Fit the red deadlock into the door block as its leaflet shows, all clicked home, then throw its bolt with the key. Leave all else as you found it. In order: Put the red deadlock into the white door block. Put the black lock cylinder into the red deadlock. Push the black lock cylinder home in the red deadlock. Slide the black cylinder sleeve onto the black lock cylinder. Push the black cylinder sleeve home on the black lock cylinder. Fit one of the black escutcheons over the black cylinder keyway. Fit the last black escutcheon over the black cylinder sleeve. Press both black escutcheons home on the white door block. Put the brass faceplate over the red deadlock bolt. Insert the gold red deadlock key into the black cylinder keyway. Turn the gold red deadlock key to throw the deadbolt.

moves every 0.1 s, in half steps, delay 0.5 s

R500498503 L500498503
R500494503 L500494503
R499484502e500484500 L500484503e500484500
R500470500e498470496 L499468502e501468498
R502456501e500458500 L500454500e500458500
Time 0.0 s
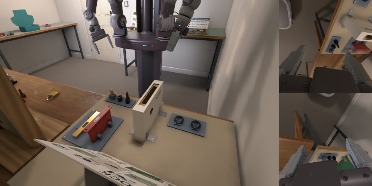C534 R440577490535591478593470524094e442466533 L538560428462591484471471409094e550465491

R500446503e507454508 L502446501e499456504
R500446503e505454506 L500448503e499456504
R500454503e500456500 L500454503e499458502
R500462503e498460496 L499460502e500458500
R500460500e498460499 L500458500e500458500
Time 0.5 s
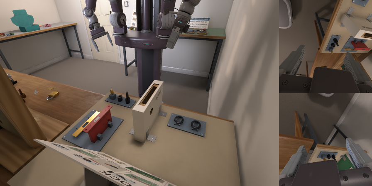C534 R440571490535591478593470524094e443460533 L538554428462591484471472409094e550459491

R500456500e500458500 L500456503e500458500
R500456503e500458500 L500456503e500458500
R500458503e500458500 L500458503e501458498
R500462503e496460495 L500462503e501460496
R499474502e493466490 L502474501e500464493
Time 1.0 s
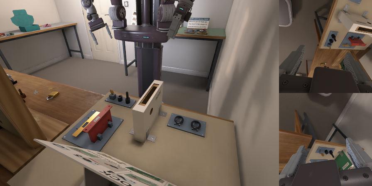C534 R440559490535591478593470524094e443449534 L538542428462591484471472409094e550448492

R499488502 L500488500
hold
hold
hold
hold
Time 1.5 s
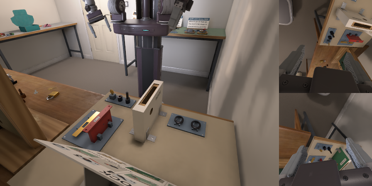C534 R440549490535591478593470524094e443438533 L538532428462591484471471409094e550437491

hold
hold
hold
L499502504502502494460
L496508505505504486460
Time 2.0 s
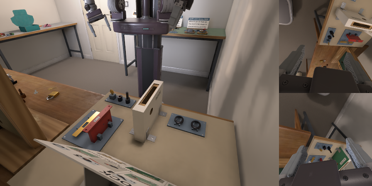C534 R440548490535591478593470524094e442438533 L538532428462591484471472409094e550436491

L492518504506508475460
L488528503504514464480
L478536504497524460500
L468540504487532461500e461502489
L460544503474538471500e466500495
L458546504466540482500e474502498
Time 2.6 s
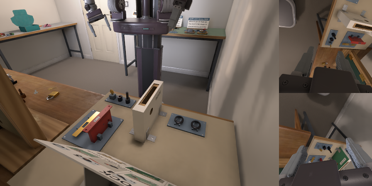C534 R440548490535591478593471524094e442437533 L537534428471595488465478409043e548437489

L459546505461538492500e480508497
L456546505460536501500e482516494
L460546508459534502500e483526490
L462546512461532499500
R502498501 L463546517460528493500
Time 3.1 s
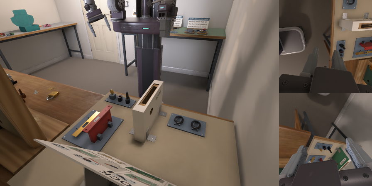C534 R440548490535591478593470524094e442437532 L528546428496597476435479427034e540438487

L459542522460528491500
L460536528459526485500
L459528532457524481500
L462518535459520478500
L467510535463518476500
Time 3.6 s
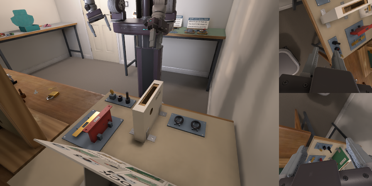C534 R440548490535591478593471524094e443438533 L517559430485583447416460462034e532445482

L477502528471512482500
L487498518481506489500
L494498508492502494500
L500500503
hold
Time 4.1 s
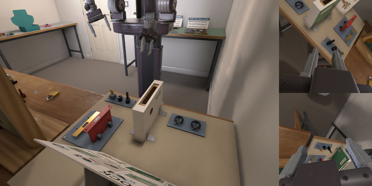C534 R440548490535591478593471524094e443438533 L505566438484562424405469495034e511461478

hold
hold
hold
L503498502
hold
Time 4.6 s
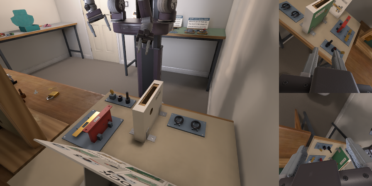C534 R440548490535591478593470524094e443438533 L503566440485557419403474500034e504465481

L503498502
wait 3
B504504500
L502498501 B510511500
B517519500
B524526501
B530533501
B536538501
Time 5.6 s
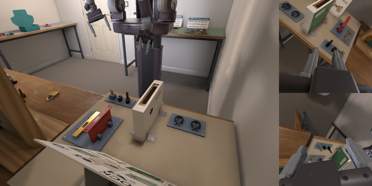C534 R440548490535591477592470524094e443438533 L504566440485557419403474500034e505465480

B540543501
B543546501
B545549501
B547550501
B546550501
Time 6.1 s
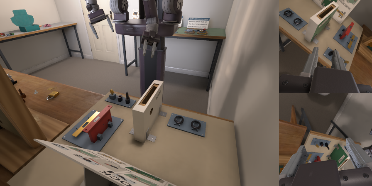C534 R449548471535591478592471524094e452438514 L513566422485557419403474500034e514465462

B545548501
B543546501
B539542501
B534537501
B529531500
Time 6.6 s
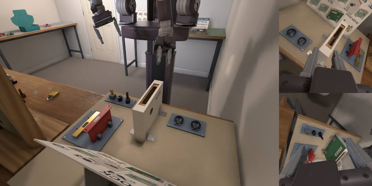C534 R465548439535591478592470524094e468438482 L529566389485557419403474499034e530465430

B523525500
B516518500
B509510501
hold
hold
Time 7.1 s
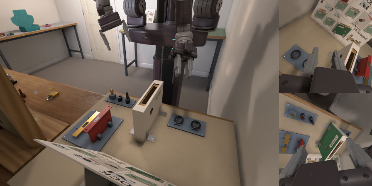C534 R478548412535591478592471525094e481438456 L542566362485557419403474499034e543465404

hold
hold
hold
hold
hold
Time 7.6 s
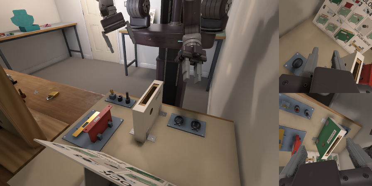C534 R481548406535591478592471525094e484438450 L545566357486557419403474499034e546465398

hold
hold
R498502499500492503460
R493508492502480507460
R485516487506464512460
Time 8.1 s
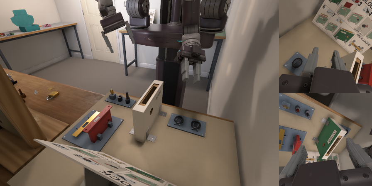C534 R481548406535591478592470525094e484438449 L545566357486557419403474499034e546465397

R477522481510448517490
R470528473511434523500
R466532468508426523500
R467536464506424522500
R467538461505422521500
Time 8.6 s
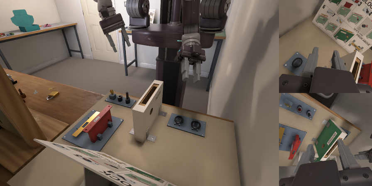C534 R479550404534593485589474538046e482439445 L545566357486557419403474499034e546465397

R469542455500422517500
R470544449495422514500
R474548444490424510500
R478550439488428506500
R483552435486430502500
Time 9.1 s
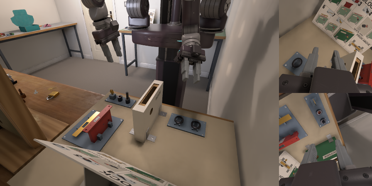C534 R470560395516598510550483585045e479448428 L545566357486557419403474499034e546465398

R485552432483432500500
R487550433486432499500
R485548435491430499500
R484546434496430499500
R484544434497430500500
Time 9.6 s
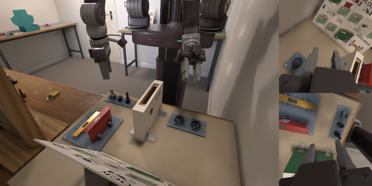C534 R463573379502600508484492598045e477460414 L545566357486557419403474499034e546465398

R485542439497436500500
R486538448494444501500
R490526463494460501500
R495514476496474499500
R500506490
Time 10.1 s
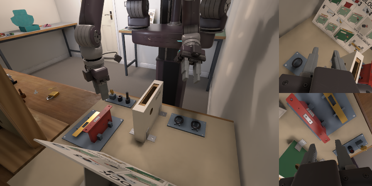C534 R459587361500600503428498569045e474477402 L545566357486557419403474499034e546465398

R500500497497498500500
hold
R502498501
hold
hold
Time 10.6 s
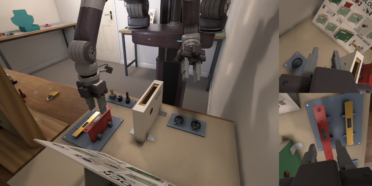C534 R456594352500600501409500542045e473487398 L545566357486557419403474499034e546465398

hold
R502496504
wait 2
R502498501
hold
R502502501500500500495
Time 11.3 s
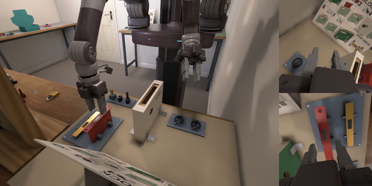C534 R456593352500600500409500542045e473487398 L545566357486557419403474499034e546465398

R500506500
R498516499
R497524498
R497528498
R500528500
R502522501
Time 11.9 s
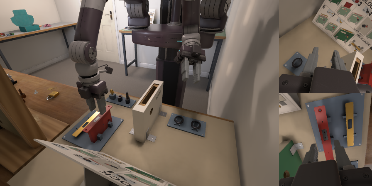C534 R456594352500600500409500542040e473487398 L545566357486557419403474499034e546465398

R502514501
R502506501
hold
hold
R500498503501500498460
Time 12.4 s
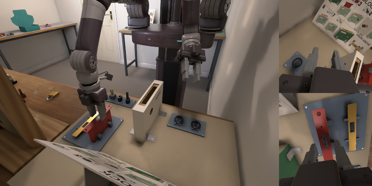C534 R456601351500600500409500542040e472494396 L545566357486557419403474499034e546465398

hold
hold
hold
R502496501
R502490501
R502480501499498502500
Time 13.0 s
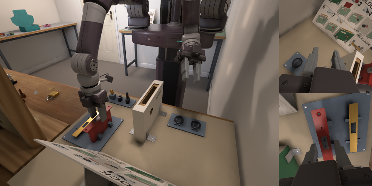C534 R456603351501600501409500542025e472495396 L545566357486557419403474499034e546465398

R500460500
R503446502500494500500
R507438508500478500500
R510440510500460500500
R518446516500444500500
R525454520500430500500
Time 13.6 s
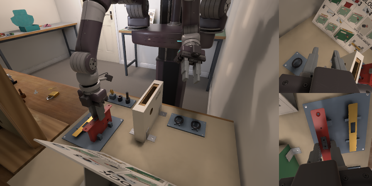C534 R456599351500600500409500541025e472492397 L545566357486557419403474499034e546465398

R528456523500424500500
R531458525500424500500
R534458528499424502500
R536456529499424502500
R538454530500422500500
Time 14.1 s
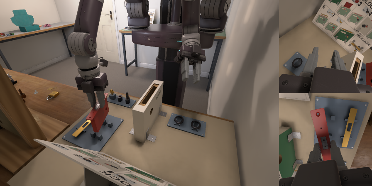C534 R459586354501600500400501501025e475479401 L545566357486557419403474499034e546465398

R539454528501422498500
R542452528500424500500
R542452528500424500500
R546452526500422500500
R548454523498422499500
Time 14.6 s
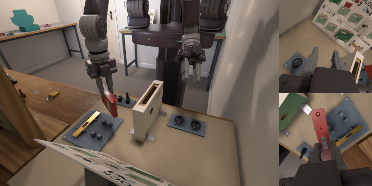C534 R468575361500600500424500435025e481467407 L545566357486557419403474499034e546465398

R550456517498422499500
R553460512500422500500
R558466505500422500500
R562474500500422500500
R565482493498422499500
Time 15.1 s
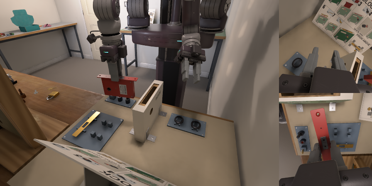C534 R479564367501600500487500401025e488456415 L545566357486557419403474499034e546465398

R568488488498422499500
R566496484498426499500
R562502483498436499500
R548504485498454499500
R530502490500472500500
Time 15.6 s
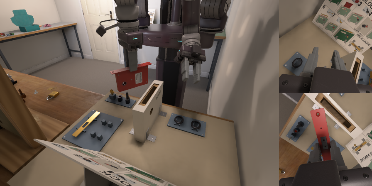C534 R495557368501600501557500418025e496452418 L545566357486557419403474499034e546465398

R514500495500486500500
hold
hold
hold
R500494503
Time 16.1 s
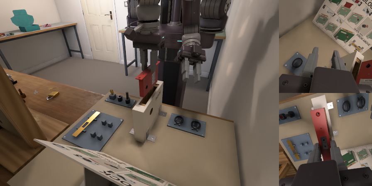C534 R508558364501600501590500456025e503454416 L545566357486557419403474499034e546465398

hold
R499494504
hold
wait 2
R499500502
R500506500499500502500
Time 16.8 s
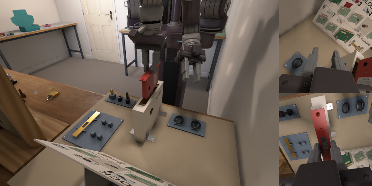C534 R509558364501600501591500458025e503454415 L545566357486557419403474499034e546465398

R498514499498502503500
R497518500498502503500
R499518502
R500514503
R500508503
R500502503
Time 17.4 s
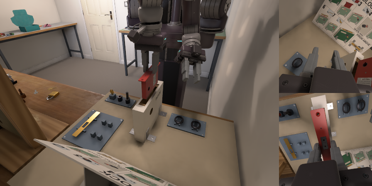C534 R508560364500600500591500458025e504455414 L545566357486557419403474499034e546465398

R500498503
hold
hold
R500502503
R500512503
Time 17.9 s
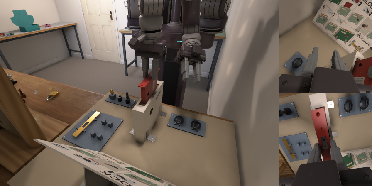C534 R508565364499600500590501457025e504458413 L545566357486557419403474499034e546465398

R500526503
R499538502
R500546503
R500546503
R500538503
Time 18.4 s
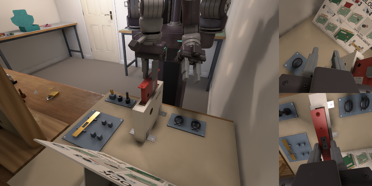C534 R508567364499600500590501457025e504459412 L545566357486557419403474499034e546465398

R500526503
R500514503
R500504503
R500498503
hold
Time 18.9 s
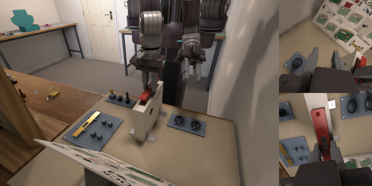C534 R508579363499600500590501457025e504466406 L545566357486557419403474499034e546465398

hold
hold
R500498503500500500515
hold
hold
hold
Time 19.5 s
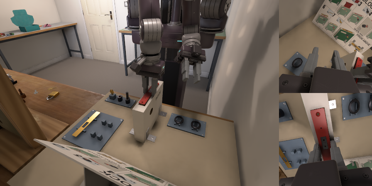C534 R508582364499600500590501457025e505468405 L545566357486557419403474499034e546465398

hold
hold
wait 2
R500496503
R500490503
R499482502497502500500
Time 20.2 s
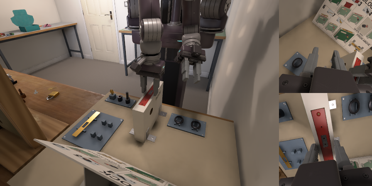C534 R508582364499600500590501457040e505468405 L545566357486557419403474499034e546465398

R497472500491506499500
R497468500484510495500
R492472501470520493500
R489480502466526492500
R492488504478518494500e495486516 Le508498506
Re498494503 Le515498513
R497498500493506500500 L498500503500502500500
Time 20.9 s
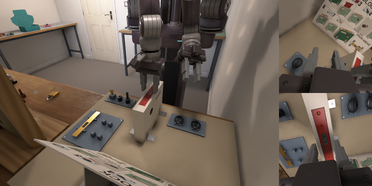C534 R508578363500600495589498455040e504463409 L545566357486557419403474499034e546465398

R490496503475522494500 L487502508500508497500
R477494508458538487500 L471504516498516493500
R467494518453546480500 L446510530496530492500
R465496521454546474500 L424512543496542492500
R460498521455540470500 L410514553498550489500
